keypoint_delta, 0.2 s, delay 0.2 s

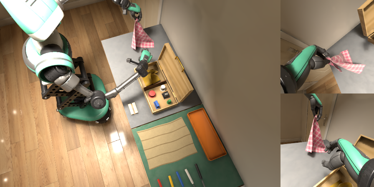R 14 1094 741, -20 82 54, 48 -40 78, 32, tips 15 23 124, 24 70 125, 6 71 125, -10 40 66, -21 39 59. L -27 988 967, 1 100 0, -96 1 -27, 0, tips 17 -53 122, 25 -64 125, 5 -55 123, -10 -43 56, -22 -42 51. Base. Camera 1230, 0 93 38, 100 0 0

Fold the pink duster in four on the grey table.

R488498514473479522502487514t500500500i500500500m500500500r500499500l501500500 L469424497500500500501500497t503473484i497517494m500511494r500500501l501501501 B500500500
